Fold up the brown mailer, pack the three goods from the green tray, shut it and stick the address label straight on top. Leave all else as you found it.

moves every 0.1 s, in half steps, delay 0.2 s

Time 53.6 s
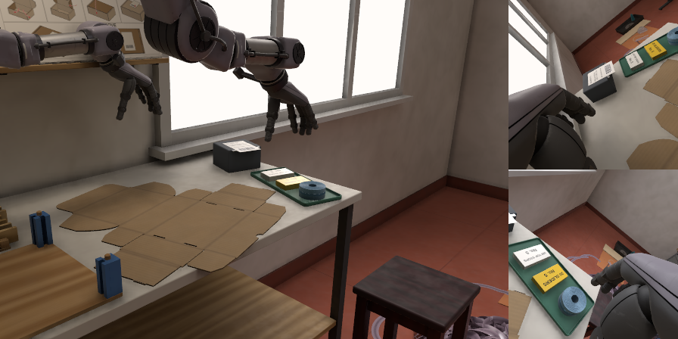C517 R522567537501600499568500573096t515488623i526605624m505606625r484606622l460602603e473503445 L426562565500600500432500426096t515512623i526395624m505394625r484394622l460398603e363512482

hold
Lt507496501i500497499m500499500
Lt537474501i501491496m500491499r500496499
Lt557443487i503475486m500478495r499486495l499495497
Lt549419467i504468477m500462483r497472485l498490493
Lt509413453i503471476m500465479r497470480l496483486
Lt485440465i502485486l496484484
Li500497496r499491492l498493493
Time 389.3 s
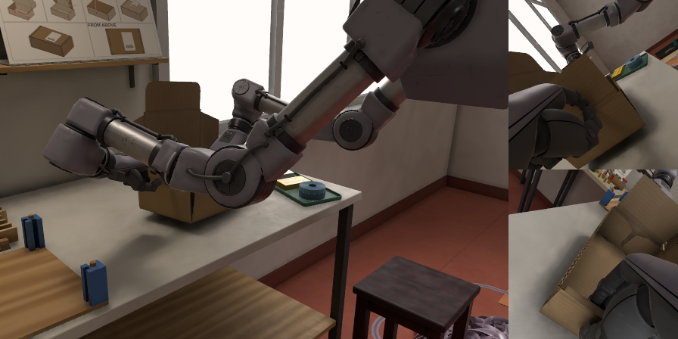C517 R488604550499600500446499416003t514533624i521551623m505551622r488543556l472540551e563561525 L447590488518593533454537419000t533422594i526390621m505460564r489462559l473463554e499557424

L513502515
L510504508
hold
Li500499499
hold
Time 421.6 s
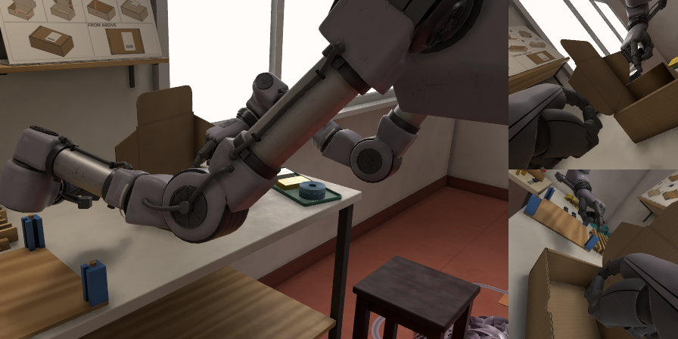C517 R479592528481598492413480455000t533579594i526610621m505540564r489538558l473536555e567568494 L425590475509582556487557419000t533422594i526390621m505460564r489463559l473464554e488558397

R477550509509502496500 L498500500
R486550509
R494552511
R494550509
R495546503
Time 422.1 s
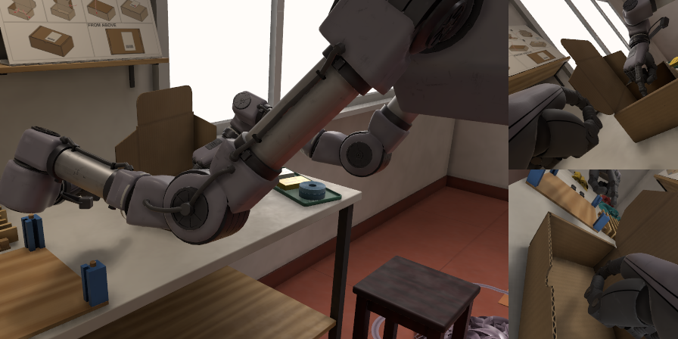C517 R474607530486599498412486455000t533579594i526610621m505540564r489538558l473536555e563566494 L425590475509582556487557419000t533422594i526390621m505460564r489463559l473464554e488558397

R498540500
R502524500
hold
hold
hold
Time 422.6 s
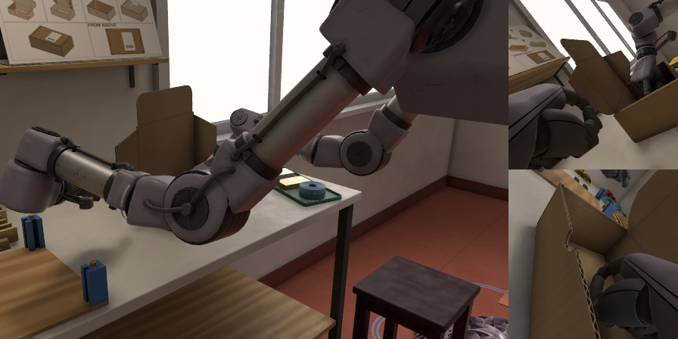C517 R473615531485599498412486455000t533579594i526610621m505540564r489538558l473536555e563566496 L425590475509582556487557419000t533422594i526390621m505460564r489463559l473464554e488558397

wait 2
R500504500
R498508500
R500512500
R500514500i500499501
R502518500
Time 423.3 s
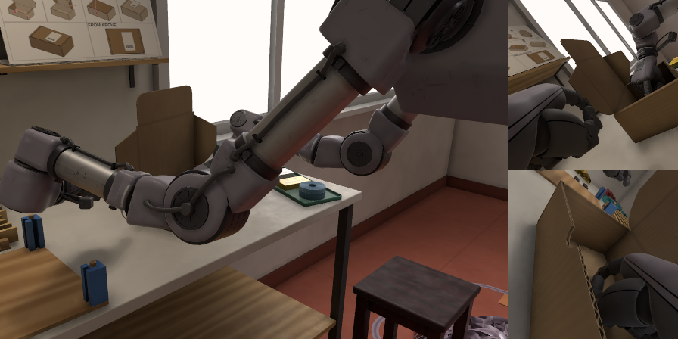C517 R473616531485599498412486455000t533579594i527611621m505540564r489538558l473536555e563566496 L425590475509582556487557419000t533422594i526390621m505460564r489463559l473464554e488558397

R500520498i500498501
R503520497i500496502
R503518497
hold
Ri499493503
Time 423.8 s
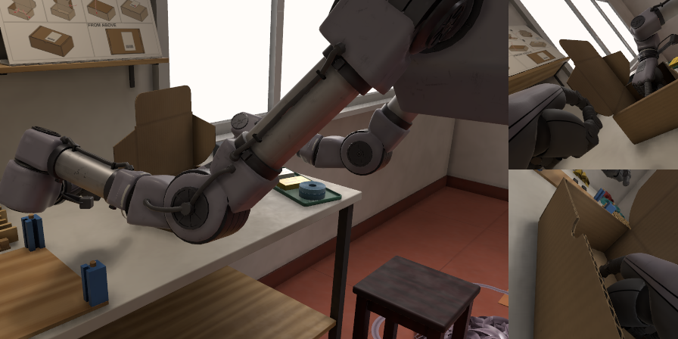C517 R473617531482598497412483455000t533579594i527616619m505540564r489538558l473536555e564566497 L425590475509582556487557419000t533422594i526390621m505460564r489463559l473464554e488558397

Ri499492503
R503518495i499491504
R507522495i499490504
R509526496
R507526495i499489504
R507528495i499488505
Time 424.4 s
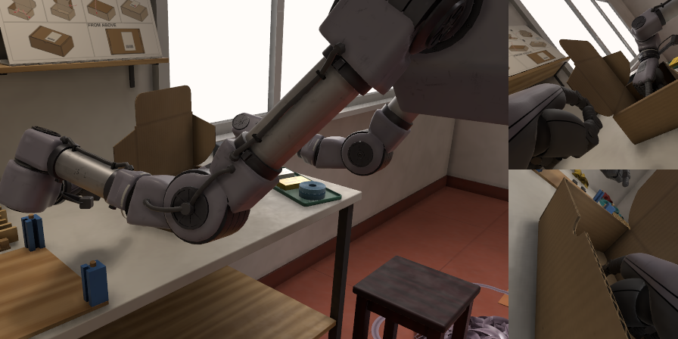C517 R473618531481598497413482455000t533579594i527616619m505540564r489538558l473536555e564566497 L425590475509582556487557419000t533422594i526390621m505460564r489463559l473464554e488558397

Ri499487505
Ri498483506
R506526493
Ri498481507
Ri498481507
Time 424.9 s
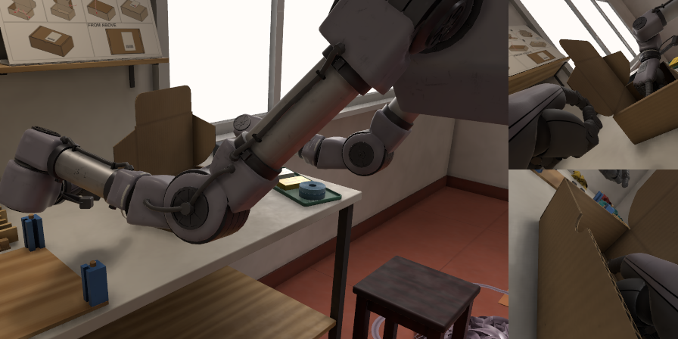C517 R473618531480598496413480455000t533579594i527616619m505540564r489538558l473536555e565567497 L425590475509582556487557419000t533422594i526390621m505460564r489463559l473464554e488558397

Ri498480507
R509528496i498481506
R513530497i498480506
Ri498479507
R513530497i498479507
Ri498478507
Ri498477507
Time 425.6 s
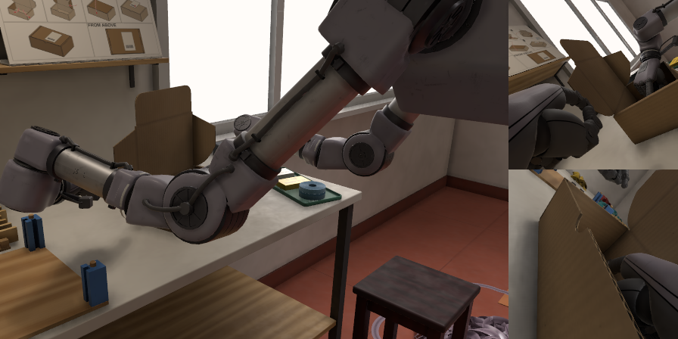C517 R473618531479598496413480455000t533579594i527616619m505540564r489538558l473536555e565567497 L425590475509582556487557419000t533422594i526390621m505460564r489463559l473464554e488558397

Ri498476507
Ri497475507
Ri497474507
R513532497i497474507 L491502504
Ri497473507 L472504514
R513532497i497472507 L458502524
L454502525
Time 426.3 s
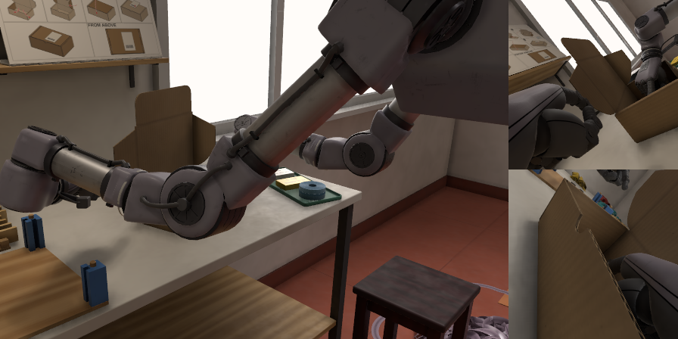C517 R473618531479598495413479455000t533579594i527615619m505540564r489538558l473536555e565567497 L421590477509582557487557419000t533422594i526390621m505460564r489463559l473464554e485555400

Ri497471507 L471504529500502500500
L505506534
Ri497470507 L528508539
L535508538
L531506527
